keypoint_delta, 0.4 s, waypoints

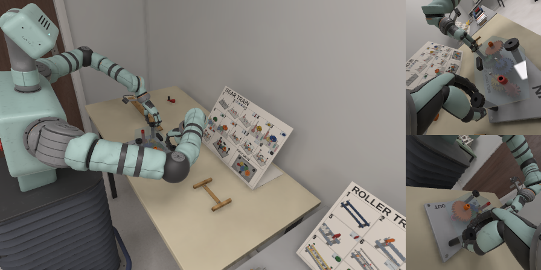R -76 710 873, 0 100 0, -85 0 53, 21, tips 12 22 104, 21 56 105, 5 57 105. L -195 712 1048, 0 100 0, -87 0 49, 31, tips 12 -17 104, 20 -61 105, 5 -61 105. Base. Camera 807, 4 59 81, 100 -7 0

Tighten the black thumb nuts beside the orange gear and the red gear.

R499500500480500499521501500t503513496i498492498m500495498 L500501499495499478499499523t500497500i500503500m500504500 B500500500
